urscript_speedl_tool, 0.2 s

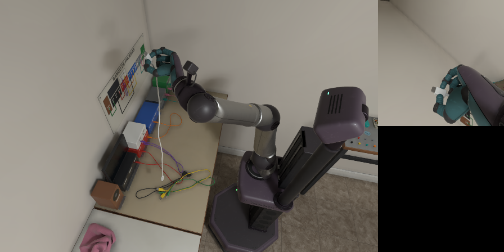R -126 394 575, -94 -2 33, 33 -10 94, 5, tips 18 32 106, 18 60 108, 6 45 63, -10 43 56, -22 42 50. Base. Camera 1220, 0 78 63, 100 0 0

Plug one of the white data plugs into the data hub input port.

speedl(in_tool([-0.029, 0.173, -0.004, -0.76, -0.06, -0.19]), a=5)
rq_move(255)
set_thumb([0.000, 0.000, 0.000])
set_index([0.000, 0.000, 0.000])
set_middle([0.000, 0.000, 0.000])
set_ring([0.000, 0.000, 0.000])
set_little([0.000, 0.000, 0.000])
set_base([0.000, 0.000, 0.00])
